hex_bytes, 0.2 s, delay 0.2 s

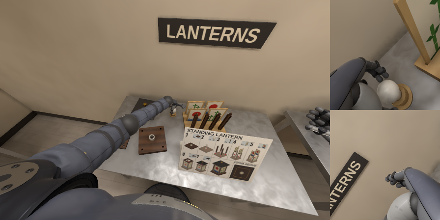R 459 277 192, -60 2 80, 80 8 60, 96, tips 15 -12 123, 21 106 124, 4 106 125, -13 107 122, -28 104 102. L 67 698 578, 0 100 0, -36 0 -93, 59, tips 15 -10 124, 24 -84 125, 6 -84 125, -10 -40 66, -21 -39 60. Base. Head 12 50. Camera 764, 0 77 64, 100 0 0

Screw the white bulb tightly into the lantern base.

8008008008008008000008008008008008008008008008008008008008008008008008008008008008008368017EC80080081E8007FA81F801800800800800800800800800800800800
